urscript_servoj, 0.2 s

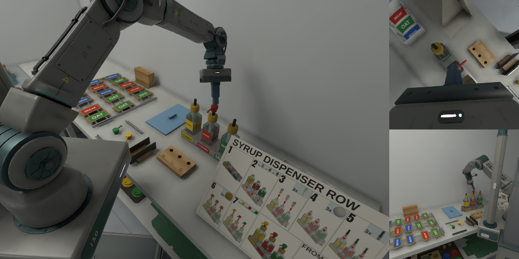R joints -71 51 -32 71 2 77 120, 459 412 253, 11 -43 -90, -97 -26 0, 0. Torso joints 604. Base. Camera 384 -238 648, 0 77 -64, 100 5 6
servoj([-1.2415, 0.8859, -0.5582, 1.2424, 0.0370, 1.3501, 2.1031])
rq_move(255)
set_torso([0.604])
set_base([0.000, 0.000, 0.0000])

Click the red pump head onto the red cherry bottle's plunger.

servoj([-1.2409, 0.8880, -0.5577, 1.2388, 0.0377, 1.3520, 2.1035])
set_base([0.000, 0.000, 0.0002])
